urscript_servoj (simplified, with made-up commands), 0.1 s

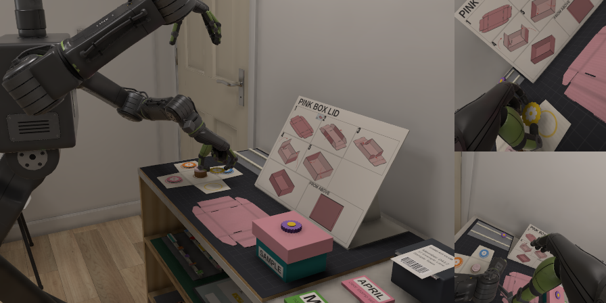R joints 121 6 -77 91 -96 103 -97, 422 62 1245, 0 0 -100, 100 0 0, 96, tips 15 -12 123, 21 106 124, 4 106 125, -13 107 122, -28 104 102. L joints 49 28 -68 109 23 -84 63, 483 58 858, 1 0 -100, -99 11 -1, 26, tips 17 -18 107, 17 -73 108, 6 -45 63, -10 -43 56, -22 -42 51. Torso joints 433. Base. Camera 168 -1205 1362, 25 91 -32, 96 -26 0
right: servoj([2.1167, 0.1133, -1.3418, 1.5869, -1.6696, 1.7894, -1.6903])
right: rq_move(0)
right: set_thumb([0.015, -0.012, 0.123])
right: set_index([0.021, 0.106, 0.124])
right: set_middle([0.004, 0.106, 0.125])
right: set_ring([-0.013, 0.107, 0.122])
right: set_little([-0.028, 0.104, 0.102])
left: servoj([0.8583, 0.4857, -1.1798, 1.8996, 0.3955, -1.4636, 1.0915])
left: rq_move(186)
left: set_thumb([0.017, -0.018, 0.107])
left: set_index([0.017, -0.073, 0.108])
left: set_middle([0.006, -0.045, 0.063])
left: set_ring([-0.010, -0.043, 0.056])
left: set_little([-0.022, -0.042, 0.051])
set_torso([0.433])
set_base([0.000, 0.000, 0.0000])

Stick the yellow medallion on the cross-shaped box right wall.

right: servoj([2.1164, 0.1127, -1.3424, 1.5859, -1.6703, 1.7891, -1.6912])
left: servoj([0.8037, 0.4791, -1.2085, 1.8935, 0.3361, -1.4360, 1.1175])
left: rq_move(226)
left: set_thumb([0.017, -0.021, 0.105])
left: set_index([0.018, -0.066, 0.107])
left: set_little([-0.021, -0.041, 0.051])
